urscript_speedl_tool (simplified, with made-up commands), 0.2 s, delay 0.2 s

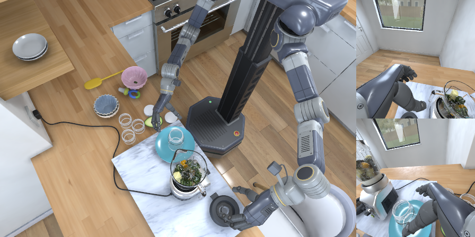R -10 1023 480, 42 67 -62, -83 1 -55, 96, tips 15 -12 123, 21 106 124, 4 106 126, -13 107 122, -28 102 104. L 182 773 99, -54 79 29, 48 0 88, 70, tips 15 -4 125, 21 -89 125, 4 -89 126, -13 -90 121, -27 -92 108. Camera 1210, 3 90 44, 100 -3 0

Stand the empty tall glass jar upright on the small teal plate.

right: speedl(in_tool([0.062, 0.002, -0.114, 0.00, 0.00, 0.00]), a=5)
right: rq_move(0)
right: set_thumb([0.000, 0.000, 0.000])
right: set_index([0.000, 0.000, 0.000])
right: set_middle([0.000, 0.000, 0.000])
right: set_ring([0.000, 0.000, 0.000])
right: set_little([0.000, 0.000, 0.000])
left: speedl(in_tool([-0.002, -0.001, 0.000, 0.00, 0.00, 0.00]), a=5)
left: rq_move(69)
left: set_thumb([0.000, 0.000, 0.000])
left: set_index([0.000, 0.000, 0.000])
left: set_middle([0.000, 0.000, 0.000])
left: set_ring([0.000, 0.000, 0.000])
left: set_little([0.000, 0.000, 0.000])
